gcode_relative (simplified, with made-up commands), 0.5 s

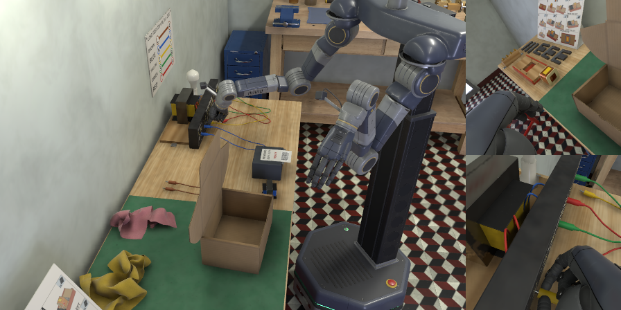R 527 -483 33, 49 -1 -87, -49 -83 -26, 0, tips 16 38 106, 18 59 108, 7 45 63, -10 43 56, -22 42 51. L 447 302 306, 13 -17 -98, -78 -63 0, 96, tips 15 12 123, 21 -106 124, 4 -106 125, -13 -107 122, -28 -104 102. Base. Camera 1037 1194 1089, -29 -77 -57, -93 36 -1

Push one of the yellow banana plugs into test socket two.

T1 G91 G1 X1.2 Y-0.9 Z-0.3
T1 M100 (thumb) -1.4 -4.0 3.3
T1 M100 (index) -1.0 4.1 4.0
T2 G91 G1 X0.1 Y0.6 Z-0.2
